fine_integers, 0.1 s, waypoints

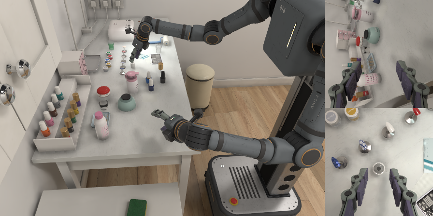R 654 -476 69, 33 -23 -91, -57 -82 0, 38. L 549 122 142, 40 -78 -47, -45 28 -85, 60. Camera 594 742 746, -6 -75 -66, -100 8 1
65366,-47620,6872,28243,-8811,5966,3754,54927,12232,14224,-9539,24290,-15538,6027

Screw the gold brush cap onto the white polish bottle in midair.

65952,-48062,5114,28325,-8618,5938,3751,54886,12225,14248,-9547,24285,-15484,6027
